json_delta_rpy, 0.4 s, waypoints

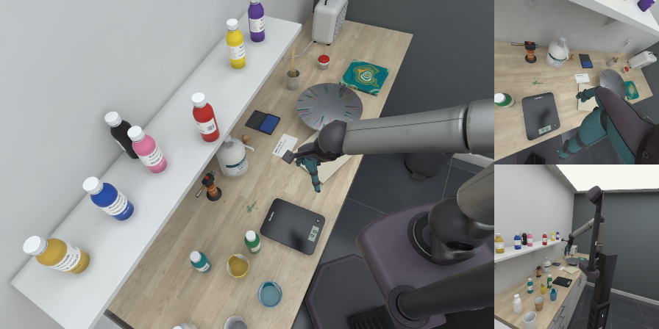R 327 240 1283, -28 3 -96, 96 2 -28, 96, tips 15 -12 123, 24 105 124, 6 106 125, -10 40 66, -22 39 60. Camera -41 457 2036, 52 -6 -85, -28 -96 -10

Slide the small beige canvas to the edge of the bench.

{"arm": {"position": {"x": 121.9, "y": -44.3, "z": -103.3}, "rotation": {"roll": 5.8, "pitch": -5.0, "yaw": -4.0}, "thumb": {"thumb_x": -0.1, "thumb_y": 0.3, "thumb_z": 0.1}, "middle": {"middle_x": -0.6, "middle_y": 0.0, "middle_z": 0.0}, "ring": {"ring_x": 0.0, "ring_y": 0.2, "ring_z": -0.1}, "little": {"little_x": 0.5, "little_y": -0.2, "little_z": -0.1}}}
